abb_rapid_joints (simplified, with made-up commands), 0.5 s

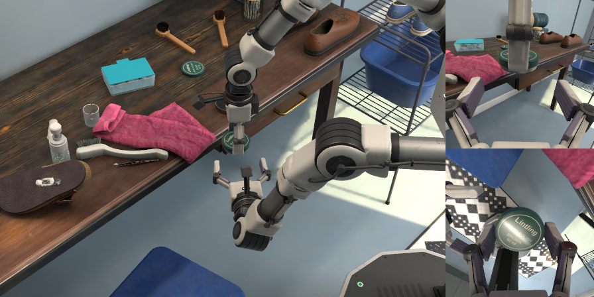R joints 127 -15 91 15 -35 -1, 591 -147 114, 0 0 -100, 0 -100 0, 69. L joints 92 -14 69 103 -85 -157, 588 -96 86, 0 -100 0, -100 0 0, 96. Torso joints 663. Camera 788 1059 1249, -10 -72 -69, -99 11 3
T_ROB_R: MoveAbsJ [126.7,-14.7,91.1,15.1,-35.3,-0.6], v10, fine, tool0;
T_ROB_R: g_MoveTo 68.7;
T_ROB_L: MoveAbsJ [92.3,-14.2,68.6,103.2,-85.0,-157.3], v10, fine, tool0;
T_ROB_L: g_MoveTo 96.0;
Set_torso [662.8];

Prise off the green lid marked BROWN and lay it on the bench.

T_ROB_R: g_MoveTo 59.0;
T_ROB_L: MoveAbsJ [91.3,-19.6,64.1,107.4,-81.4,-154.1], v150, fine, tool0;
